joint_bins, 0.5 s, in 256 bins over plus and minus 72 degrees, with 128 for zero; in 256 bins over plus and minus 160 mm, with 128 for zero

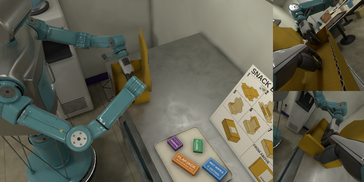R joints 70 28 -46 81 86 -87 -49, 549 -121 885, 0 0 -100, -1 100 0, 6, tips 15 42 123, 21 63 124, 4 64 124. L joints 58 22 -45 92 69 -65 -25, 550 15 862, 8 -22 -97, -33 92 -24, 0, tips 17 -52 119, 21 -65 124, 5 -41 118. Torso joints 228. Base. Camera 546 -907 1788, 2 68 -73, 99 -12 -8

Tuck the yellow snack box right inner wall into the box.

128 128 128 128 128 128 128 71 128 113 129 128 139 129 128 138 129 128 128 128 128 128 128 128 0 129 121 125 128 133 126 128 130 126 128 128 128 128
